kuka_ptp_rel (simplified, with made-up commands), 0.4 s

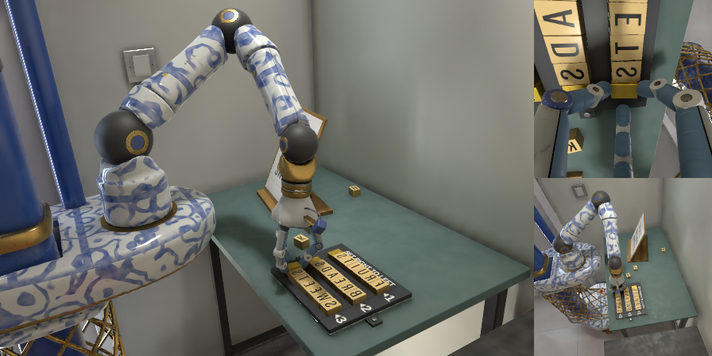R joints -18 55 -63 129 64 48 121, 315 -198 37, -14 -1 -99, -86 50 11, 28, tips 0 -23 146, 21 13 146, -15 9 145. Torso joints 530. Base. Camera -47 -863 523, 40 84 -36, 88 -46 -8

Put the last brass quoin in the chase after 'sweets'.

PTP_REL {A1 3.49, A2 -4.83, A3 2.97, A4 5.35, A5 8.93, A6 -5.15, A7 -11.22}
GRIP(12.4)
SET_index({index_x -0.9, index_y 1.4, index_z 1.2})
